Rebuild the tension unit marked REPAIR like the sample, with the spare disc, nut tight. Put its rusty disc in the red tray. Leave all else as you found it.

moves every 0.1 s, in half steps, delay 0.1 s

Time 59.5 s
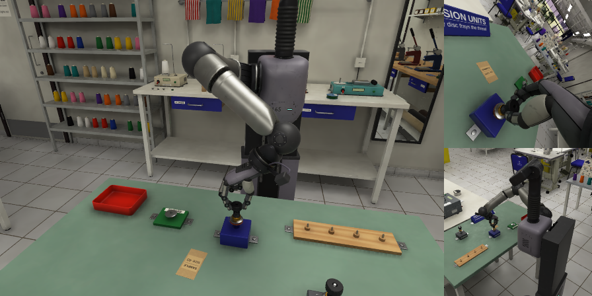C525 R512603382500600500400500505020t512522604i520555605m505555605r492536547e488524427

R503498502500350500500
R503496502500348500500t502511497i499494499m500496499
R503498502500348500500e405502581
R503496502499348502500
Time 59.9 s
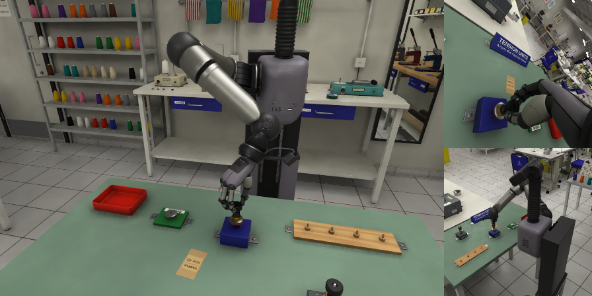C525 R512603382501600500427501432020t512522604i520555605m505555605r492536547e477519436

R503498502499354502500
R503496502497374501500
R503496502497402501500
R504496500498438499500e480502527
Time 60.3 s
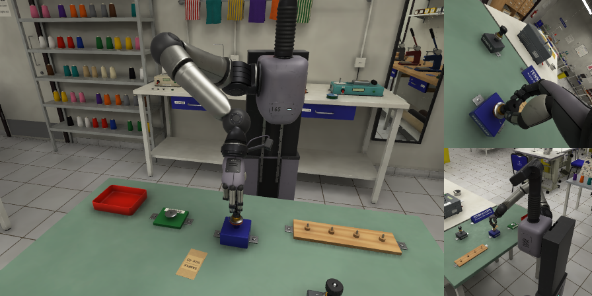C525 R511603382500600501495501400020t513522604i520555606m505555605r492536547e464520448

R503496499498468499500
hold
hold
hold
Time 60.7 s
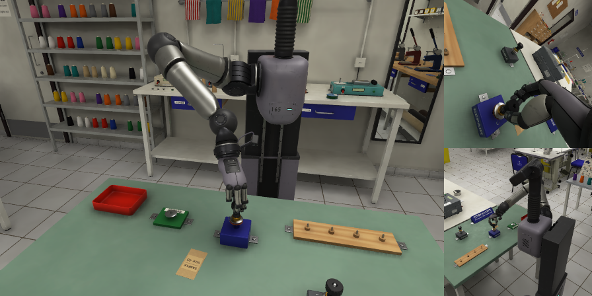C525 R512603382500600500522500402020t513522604i520555606m505555605r492536547e462520451

hold
R502496501
R502490501
R502480501
R505470503
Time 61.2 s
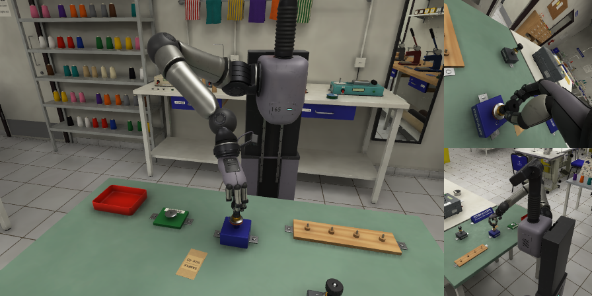C525 R512602382500600500522500402020t513522604i520555606m505555605r492536547e462520451

R523464504
R545464505
R577472507t501509498m501497499
R603484509t501507498i498494498m501498499
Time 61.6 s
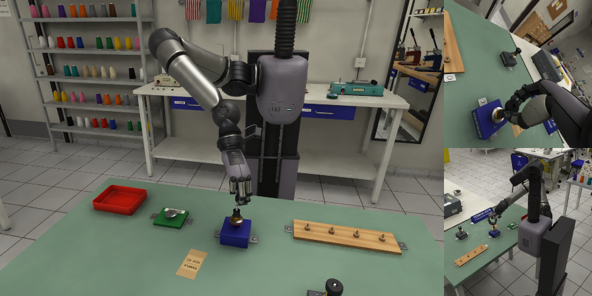C525 R515597383500600500522500402020t513522604i520555606m505555605r492536547e463517452

R622498513
R631510513
R634522515500502500500t501509498e584504419
R633532514t501510498
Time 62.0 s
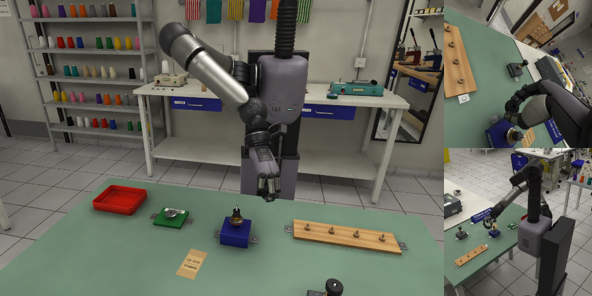C525 R533597384500600500522500402021t513522604i519555605m506555605r492536547e472513444

R628544514t502512497i499494498m500497499
R619554513
R600560511i499493498
R576560509
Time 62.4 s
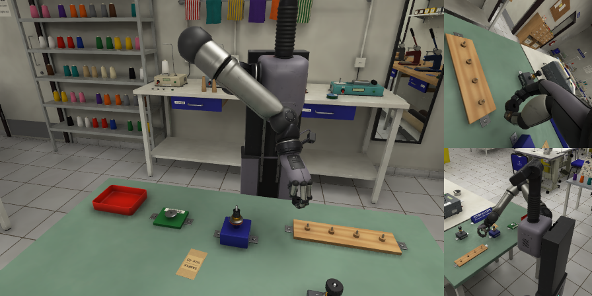C525 R552604386499600500521500402020t513522604i519556605m506555605r492536547e486516431

R545552505t500507499i500494499m500498500
R525540505
R510524503
hold
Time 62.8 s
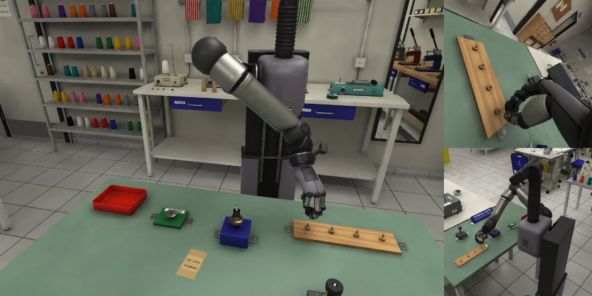C525 R559612387500600500521500402021t513522604i520555605m506555605r492536547e495522425

hold
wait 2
R500504500
R500510500
R500520500
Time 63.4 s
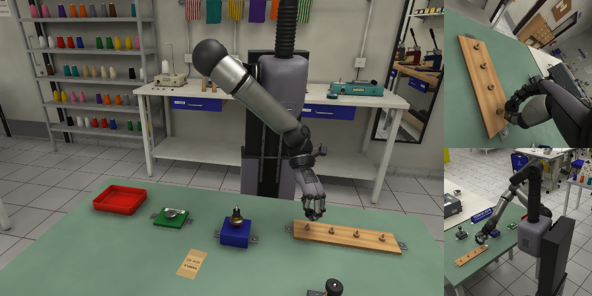C525 R559613387500600500521500402021t513522604i520555606m506555605r492536547e496523424

R499526502
R499528502e498526492
R499524502
R499520502
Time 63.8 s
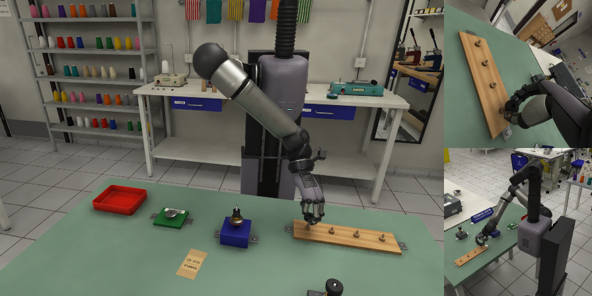C525 R559616387500600500521500402021t513522604i520555606m506555605r492536547e496525423

R501516503t502508498
R502516501
R502516501
R502514501
